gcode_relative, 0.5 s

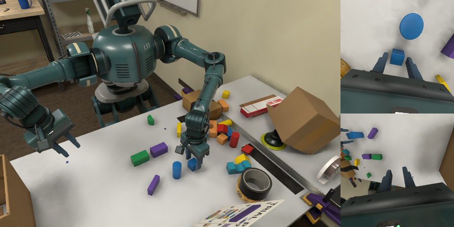R 448 -362 238, -5 31 -95, 16 -94 -31, 29. L 548 27 38, 1 2 -100, -100 -6 -1, 50. Base. Camera 999 -353 744, -67 41 -63, 52 85 0

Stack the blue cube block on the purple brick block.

T2 G91 G1 X0.2 Y-0.4 Z-11.5
